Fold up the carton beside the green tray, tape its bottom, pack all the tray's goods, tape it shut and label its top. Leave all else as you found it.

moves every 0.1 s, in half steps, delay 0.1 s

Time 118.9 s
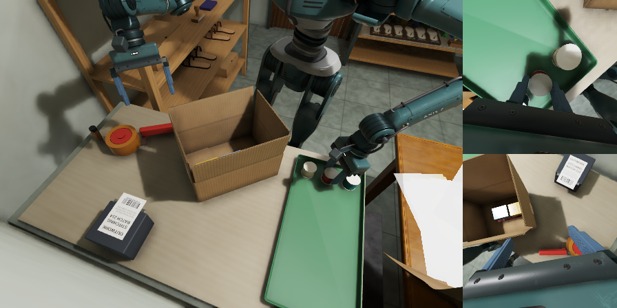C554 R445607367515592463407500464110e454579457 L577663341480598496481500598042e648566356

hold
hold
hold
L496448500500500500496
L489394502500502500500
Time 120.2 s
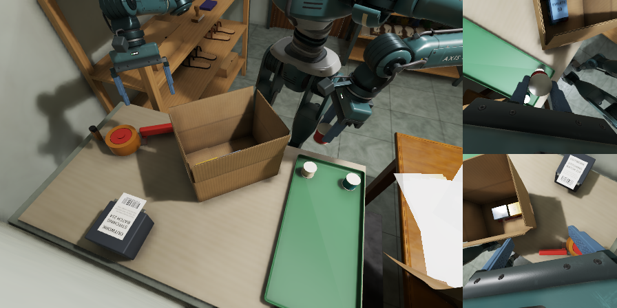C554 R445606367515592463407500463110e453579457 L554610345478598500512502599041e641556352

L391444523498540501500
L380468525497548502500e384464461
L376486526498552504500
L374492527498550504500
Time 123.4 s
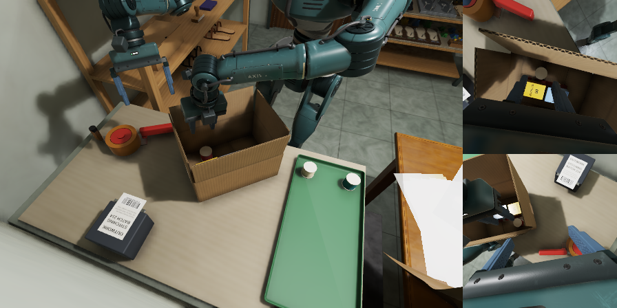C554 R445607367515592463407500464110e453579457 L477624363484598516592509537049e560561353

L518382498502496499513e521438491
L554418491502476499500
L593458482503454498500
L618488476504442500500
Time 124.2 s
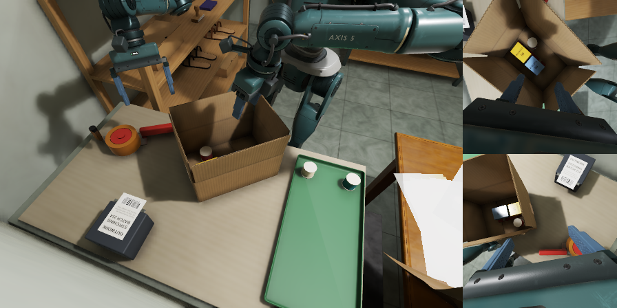C554 R445607367515592463407500463110e453579457 L514606356478597508555506584062e601549342

L625508476505442497500e628508510
L625512476505440497500e630516521
L623522477505440497500e622522531
L611550480503448498500
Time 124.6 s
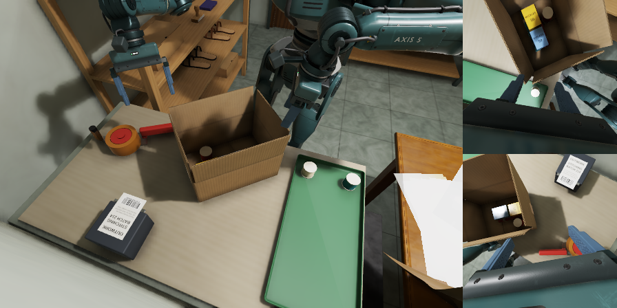C554 R445607367515592463407500463110e453579457 L540608350478597501515502599062e628552346

L592580483503460498500
L568604487503470498500
L550616489501476497500
L542620492501480497500
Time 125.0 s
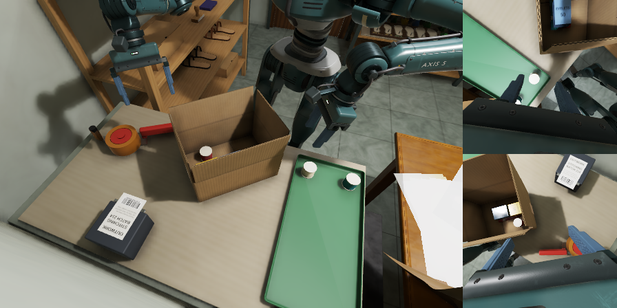C554 R445607367515592463407500463110e453579457 L555628347479598497490501599062e641560352

L541612493502482499500
L528570496
L511524498
hold
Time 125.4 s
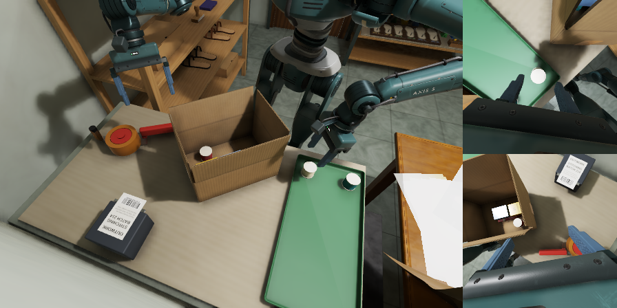C554 R445607367515592463407500463110e453579457 L561644346479598497482500598062e643563353

hold
hold
L499550498e480502487
L498598497
L501602497499500498500
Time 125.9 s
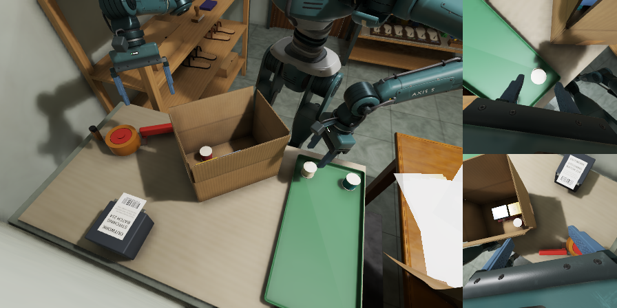C554 R445606367515592463407500464110e453579457 L561651346479598497482500598062e639564350

L502574499499500498496
L500538500
hold
L500500500500500500496
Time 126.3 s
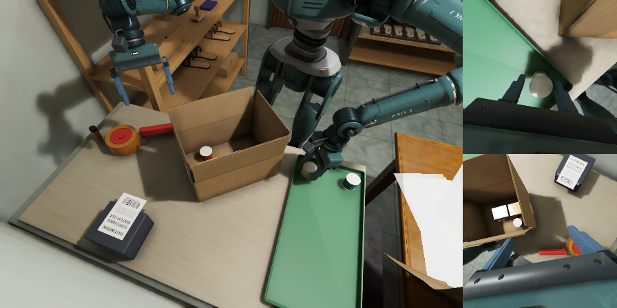C554 R445607367515592463407500464110e453579457 L561664346480598496482500598058e634568348

hold
L500498500500500500496
hold
L500500500500500500496
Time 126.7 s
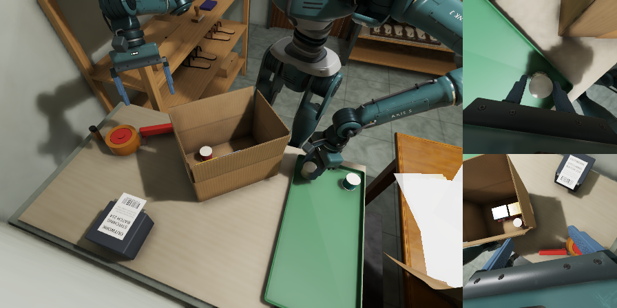C554 R445607367515592463407500464110e453579457 L561664346480598496482500598050e634568348

hold
L500500500500500500496
L500500500
L500500500500500500496
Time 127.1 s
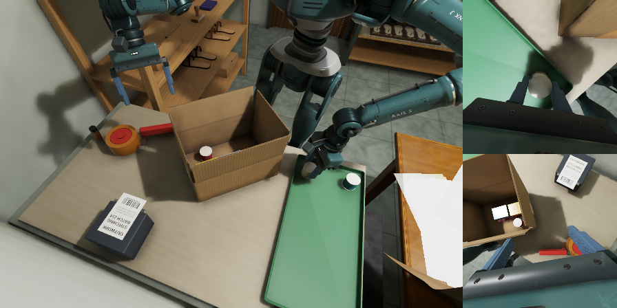C554 R445607367515592463407500464110e453579457 L561664346480598496482500598042e634568348

hold
L500500500500500500496
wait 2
L498448501
L496396500
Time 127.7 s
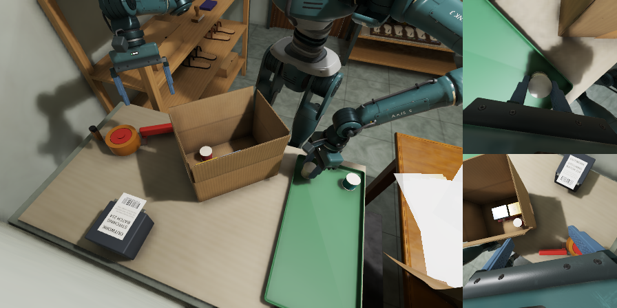C554 R445607367515592463407500464110e453579457 L561660346480598496482500598041e636567349

L486370504500506500500
L479372509500512500500
L472374508501516502500
Re500500500 L469374508501516502500e496468498
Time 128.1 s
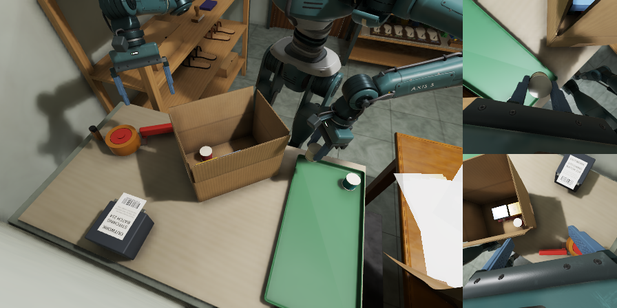C554 R445607367515592463407500463110e453579457 L557633347479598497489500599041e642561352

L468374509500516500500
L463380512500518500500
L443400518502530499500
L418422524500546500500
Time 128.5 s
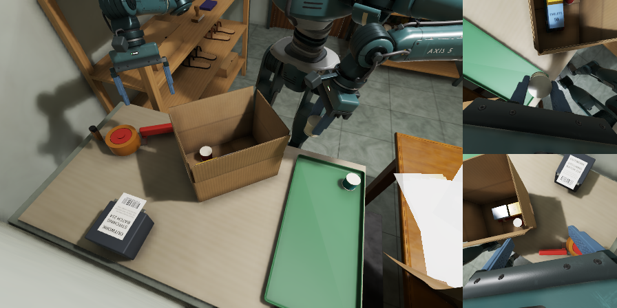C554 R445607367515592463407500464110e453579457 L548609350479598501504500600041e635554349

L395454530500558500500e389462465
L381482534500564500500e373466470
L377496534500568500500
L377498534499568503500
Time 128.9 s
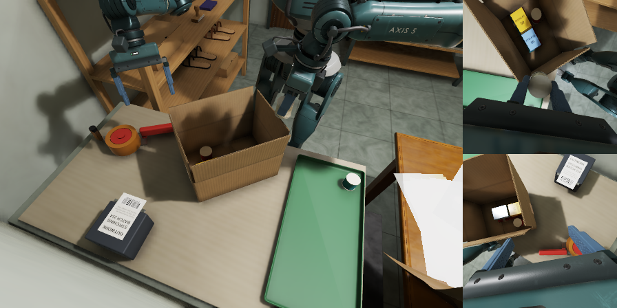C554 R445607367515592463407500464110e453579457 L525602357483598510548499588041e609547343

L378498536499566503500
L380498535498566501500
L386508533500568500500e369508525
L395524530501564502500e379516533
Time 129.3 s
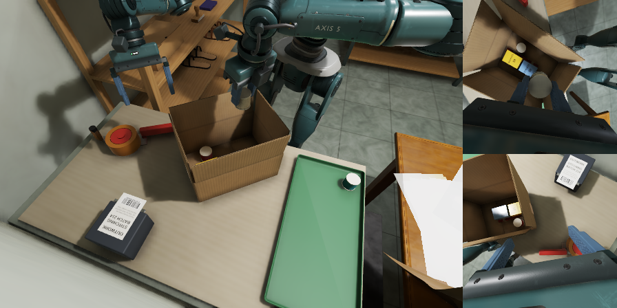C554 R445607367515592463407500464110e453579457 L500602365490598518584499554041e580548345

L428566518499542503500e418538524
L464604507e462552511
L489628498e487562501
L500630496e489562502
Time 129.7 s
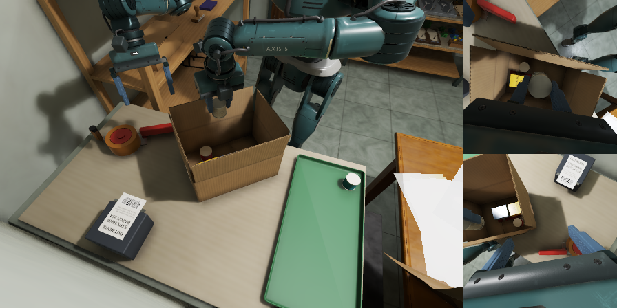C554 R445607367515592463407500464110e454579458 L489621368492598520593500537041e568558349

L503632498e493566504
L502628499e485566510
L502628499e485564514
L501622497
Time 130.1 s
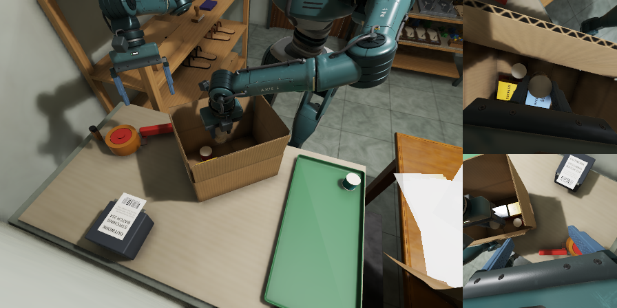C554 R445607367515592463407500464110e453579457 L489648368492598520593500537041e565571351

L502596499
L502564499497500499510
L499530498497500499508
L500508500500500500500
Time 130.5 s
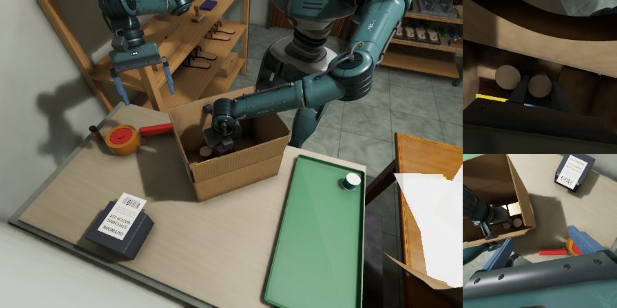C554 R445607367515592463407500464110e453579457 L489663367492598519593500537049e563580354

hold
hold
L500500500
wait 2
L500448500
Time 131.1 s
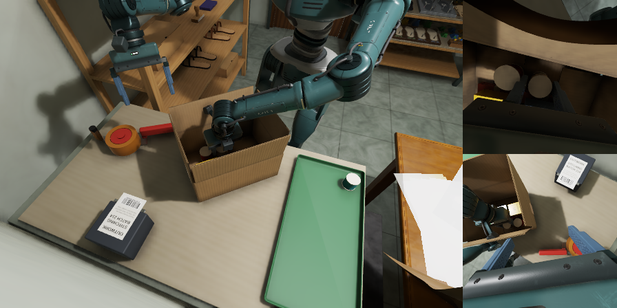C554 R445607367515592463407500464110e453579457 L489663367492598519593500537049e563580354

L498396501e515440479
L497368499e516424477
L501372502e515428483
Re499500498 L501372502e514434489
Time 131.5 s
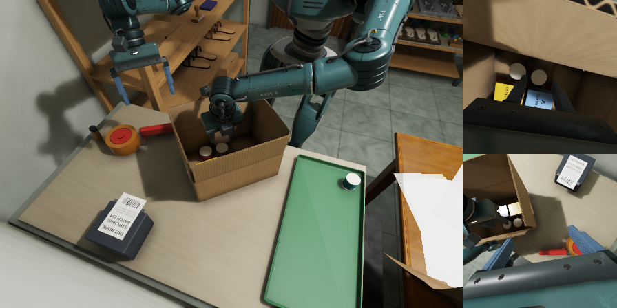C554 R445607367515592463407500463110e454579458 L489639367492598519593500537049e567566350

L500372500e512438492
L501374502e508438497
L511380498502496499513e517442496
L548412486502482499500e559458481
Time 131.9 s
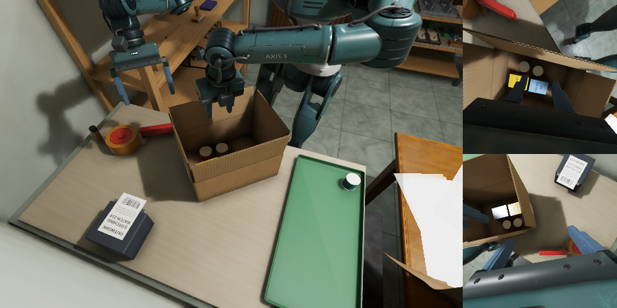C554 R445607367515592463407500463110e453579458 L490613367492598519592500538053e570553348

L587448472500466500500e599468469
L612482463500456500500e622482468
L618500462502454499500e632496476
L619506463502454499500e634504487
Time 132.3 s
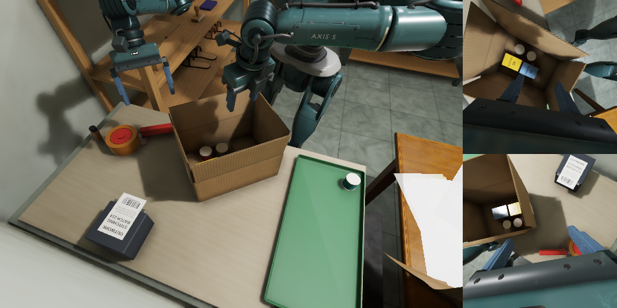C554 R445606367515592463407500463110e453579457 L511606360487598516578501563062e594549342

L621508462502454499500e638508499
L621508462500452500500e636510512
L623510461500452500500
L621516462502452499500
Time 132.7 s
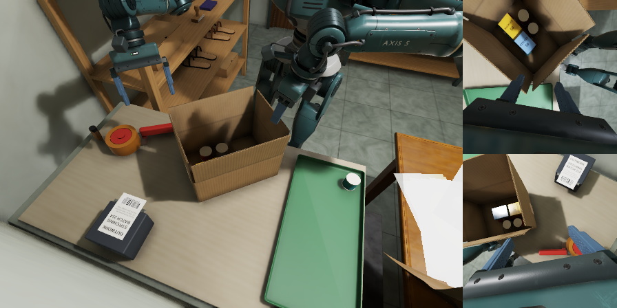C554 R445607367515592463407500463110e453579458 L537607352481598510552501586062e622551344

L619528463502454499500
L613544465501456497500
L609556465501460497500
L601568468499464498500
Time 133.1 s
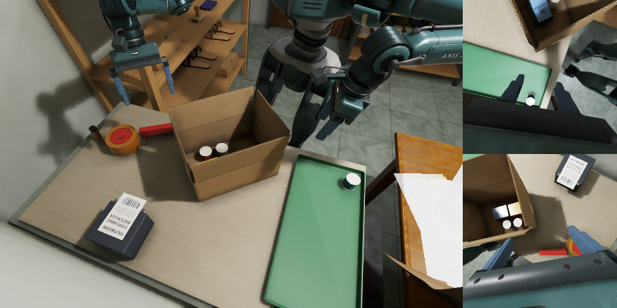C554 R445607367515592463407500463110e453579458 L561615344479598505522500598062e646559355

L595580470500466500500
L591586472500466500500
L589588471499466498500
L589588471499466498500
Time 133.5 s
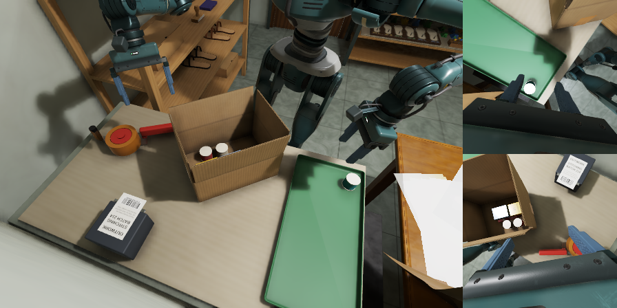C554 R445607367515592463407500463110e453579458 L580633338479598499497500600062e660563367

L582582473500468500500
L554550484500480500500
L520518494
hold
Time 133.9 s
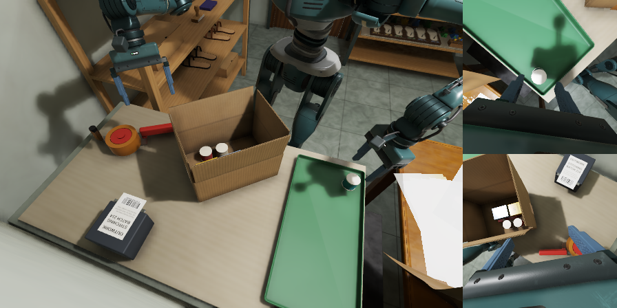C554 R445607367515592463407500463110e453579458 L592644334479598496481500598062e664563372

hold
L498548501
L501594502
L503596501
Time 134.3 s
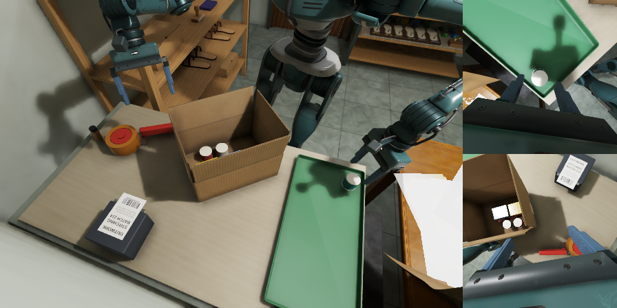C554 R445607367515592463407500464110e453579458 L592654335479598496482500598062e661563368

L502568499500500500496
L501534502
L501512502
L500500500500500500496
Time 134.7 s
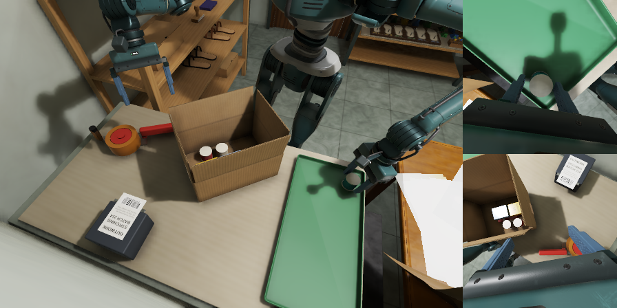C554 R445607367515592463407500463110e453579458 L592663335479598496482500598058e657564364

hold
L500500500500500500496
L500500500
L500500500499500498496
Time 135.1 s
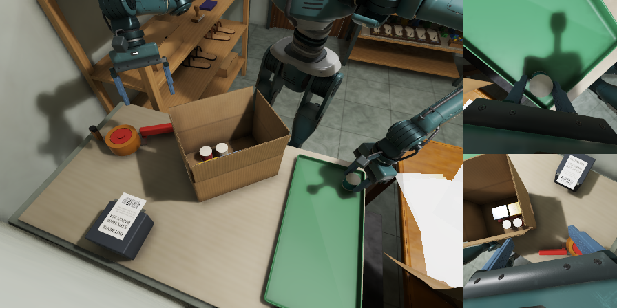C554 R445607367515592463407500464110e453579458 L592663335479598497482500598050e657564364

hold
L500500500500500500496
hold
L500500500500500500496
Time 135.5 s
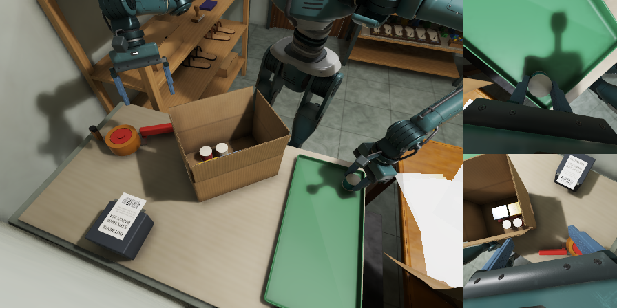C554 R445607367515592463407500464110e453579458 L592663335480598496482500598042e657564364

hold
L500500500500500500496
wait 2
L494448502
L484396505500504500500
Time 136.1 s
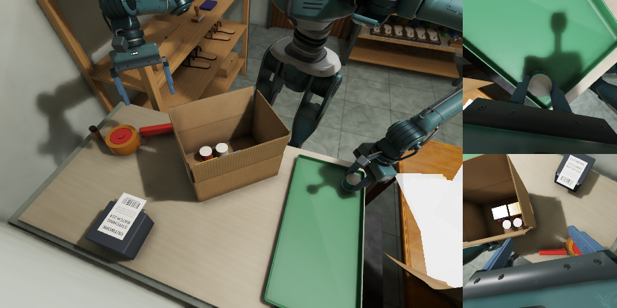C554 R445607367515592463407500464110e453579458 L591660335480598496481500598041e658564365

L461380518500516500500
L437390529503530501500
L419398533504536500500
L415402534503538498500
